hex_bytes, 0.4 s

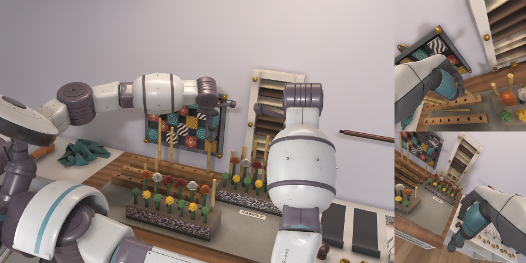R 274 490 995, 0 100 0, 36 0 93, 119, tips 21 -14 152, 30 130 154, 6 130 155. L 86 629 1491, 0 100 0, -11 0 -99, 0, tips 23 -51 151, 31 -68 151, 6 -71 149. Base. Camera 860, 2 38 93, 100 -5 0

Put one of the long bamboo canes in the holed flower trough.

8008008008008008000008008008008008008008008008008017FB5E5800800800FFF800800800800800800800800800800800800
